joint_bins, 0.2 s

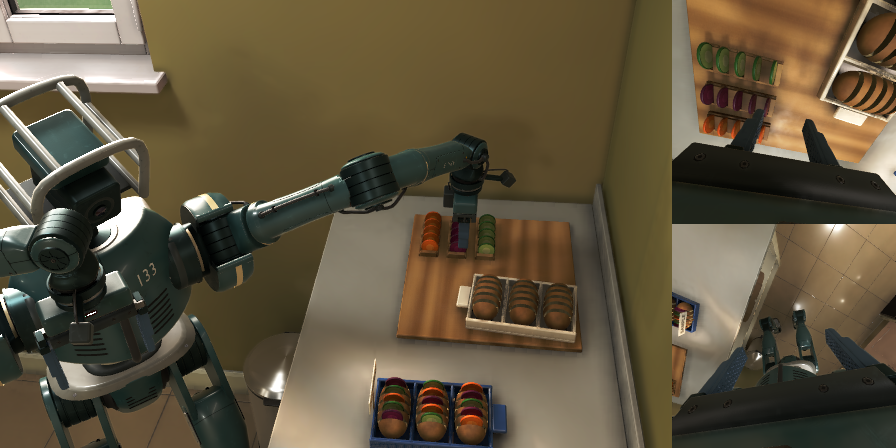R joints 152 18 -110 85 -33 100 -119, 348 -58 377, 0 0 -100, 0 -100 0, 110. L joints 129 40 93 77 52 70 -59, 141 720 101, -1 0 -100, 77 -64 -1, 55. Torso joints 341. Base. Camera 1137 -95 1136, -70 36 -62, 50 86 -7

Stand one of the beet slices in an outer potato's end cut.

128 128 128 128 128 128 128 255 129 133 127 128 128 126 124 44 128 128 128 128
